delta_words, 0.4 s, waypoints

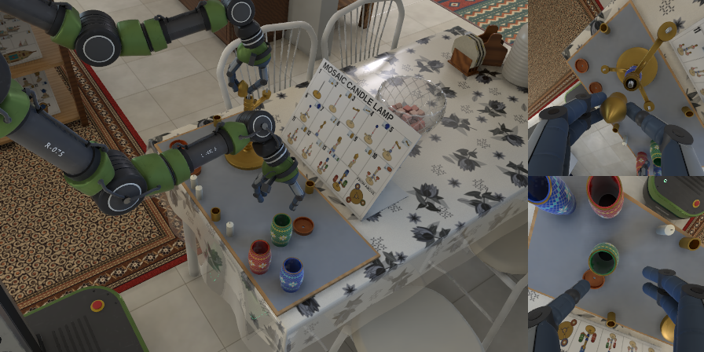R 68 975 854, -1 100 0, -92 -1 40, 67, tips 0 -42 146, 12 42 147, -12 42 147. L -27 840 1152, -23 97 3, 96 23 -13, 22, tips 0 19 145, 12 -20 146, -12 -20 146. Base. Camera 1892, 2 72 69, 100 -3 0

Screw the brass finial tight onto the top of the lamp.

R right 0 open 1t500500500i500500500m500501500 L right 10 up 1 away 7 tipaway 0 close 15t500488496i500510497m500513496 B500500500
